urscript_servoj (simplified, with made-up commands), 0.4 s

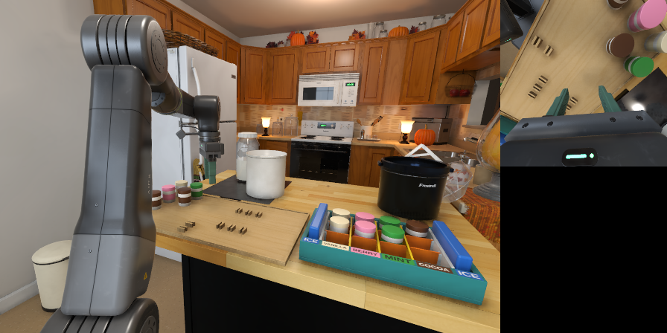R joints -55 27 68 0 85 69, 404 375 125, 0 -1 -100, 24 97 -1, 57. Torso joints 357. Base. Camera 66 -331 337, 56 80 -22, 82 -57 2
servoj([-0.9559, 0.4698, 1.1857, -0.0011, 1.4907, 1.1977])
rq_move(122)
set_torso([0.357])
set_base([0.000, 0.000, 0.0000])

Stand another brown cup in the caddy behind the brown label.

servoj([-1.1062, 0.5644, 1.0677, 0.0045, 1.5103, 1.3471])
set_base([0.000, 0.000, -0.0001])
